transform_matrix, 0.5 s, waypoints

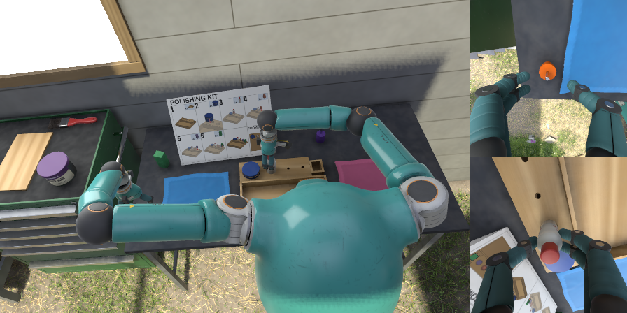R 399 115 102, -1 -2 -100, -96 26 1, 29, tips 0 -24 145, 12 23 147, -12 23 146. L 233 617 118, -1 0 -100, 0 -100 0, 59, tips 0 39 145, 12 -37 146, -12 -37 146. Base. Camera -321 149 1141, 59 8 -81, -2 -99 -12
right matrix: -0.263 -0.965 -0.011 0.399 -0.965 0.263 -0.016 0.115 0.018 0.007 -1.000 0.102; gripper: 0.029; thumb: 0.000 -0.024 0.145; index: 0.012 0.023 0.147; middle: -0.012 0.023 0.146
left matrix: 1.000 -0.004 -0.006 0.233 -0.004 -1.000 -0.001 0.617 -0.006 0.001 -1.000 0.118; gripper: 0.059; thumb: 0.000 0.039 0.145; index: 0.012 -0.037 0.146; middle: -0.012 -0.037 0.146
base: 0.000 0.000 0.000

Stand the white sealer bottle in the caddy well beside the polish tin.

right matrix: -0.263 -0.965 -0.011 0.398 -0.965 0.263 -0.016 0.114 0.018 0.006 -1.000 0.090; gripper: 0.015; thumb: 0.000 -0.013 0.141; index: 0.012 0.015 0.144; middle: -0.012 0.015 0.144
left thumb: 0.000 0.038 0.145; index: 0.012 -0.038 0.146
